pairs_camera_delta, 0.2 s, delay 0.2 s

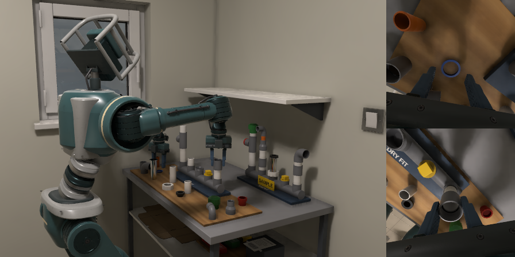R 109 152 1591, -1 98 18, 100 2 -3, 38. L -184 195 1946, -1 99 17, 80 11 -58, 56. Base. Camera 568, 1 -99 -17

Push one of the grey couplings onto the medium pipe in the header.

R: position x=+0 y=+2 z=+1 rotation rx=+0.1 ry=+0.0 rz=-0.1 grip=+12 | L: position x=+0 y=+0 z=+0 | base forward=+0 left=+0 turn_left=+0.0
